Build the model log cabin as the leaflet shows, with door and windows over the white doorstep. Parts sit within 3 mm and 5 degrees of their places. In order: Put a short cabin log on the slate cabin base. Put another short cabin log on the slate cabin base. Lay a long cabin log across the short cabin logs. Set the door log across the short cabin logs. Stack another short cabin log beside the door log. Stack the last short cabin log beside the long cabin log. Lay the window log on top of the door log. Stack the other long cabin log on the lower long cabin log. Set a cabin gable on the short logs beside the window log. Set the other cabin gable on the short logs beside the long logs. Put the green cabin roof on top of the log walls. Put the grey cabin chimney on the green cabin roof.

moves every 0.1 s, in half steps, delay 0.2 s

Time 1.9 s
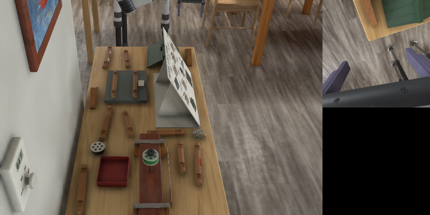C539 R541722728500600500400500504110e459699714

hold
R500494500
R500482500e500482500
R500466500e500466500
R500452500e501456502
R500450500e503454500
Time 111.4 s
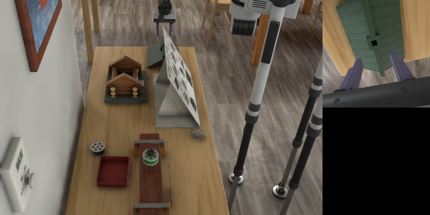C539 R505739699500600500400500499053e594664714

R501556492500502500500
R500544497e497518503
R502532499500500500460e496510501
R500518500500500500460
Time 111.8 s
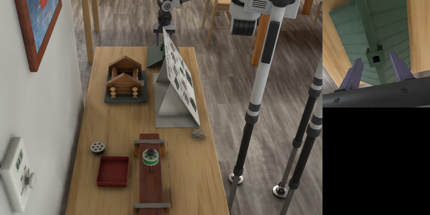C539 R505753696500600500400500500053e592672715

R500508500500500500460
R500502500
R500500500500500500460
R500500500500500500468
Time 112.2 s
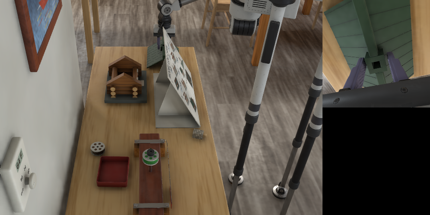C539 R505755696500600500400500499032e591673715

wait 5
R496480498
R486460496
R459444486
R429436476e432468495
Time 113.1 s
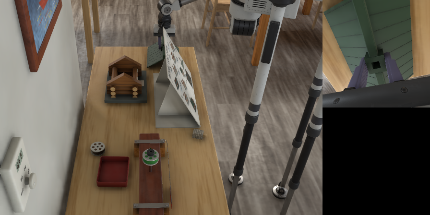C539 R505754696500600500400500499032e591673715

R407434469500498500500
R400434467
R399430463
R404428459501498502500e407470472
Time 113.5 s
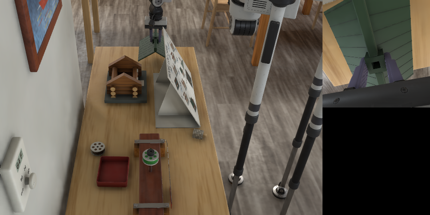C539 R491741691501600500400501499032e578667714

R409434446e409466465
R413442433e409474459
R420454416498498501500e411482455
R428466404e413490451
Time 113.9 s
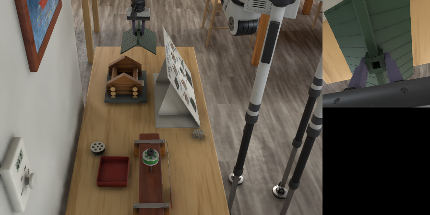C539 R470726682501600500400501498032e557661708

R434476396e416490446
R438482392501498502500e421494442
R442494396e424500439
R449508407e435506443
